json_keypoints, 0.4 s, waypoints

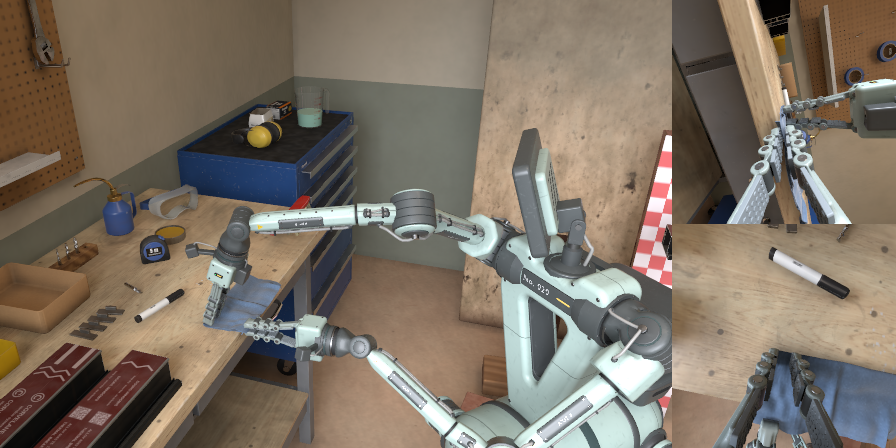R 733 -353 177, 25 -24 -94, -69 -72 0, 19. L 664 -286 158, 71 -70 -3, 2 -2 100, 6. Camera 979 731 926, -40 -80 -44, -89 45 0
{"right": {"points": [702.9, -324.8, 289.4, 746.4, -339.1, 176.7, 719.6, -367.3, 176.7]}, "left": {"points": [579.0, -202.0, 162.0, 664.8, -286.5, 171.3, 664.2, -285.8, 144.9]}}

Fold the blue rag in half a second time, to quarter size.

{"right": {"points": [702.2, -328.0, 285.2, 739.5, -347.2, 172.1, 722.2, -365.6, 172.3]}, "left": {"points": [579.3, -201.8, 161.7, 665.1, -286.1, 167.6, 664.6, -285.6, 147.6]}}
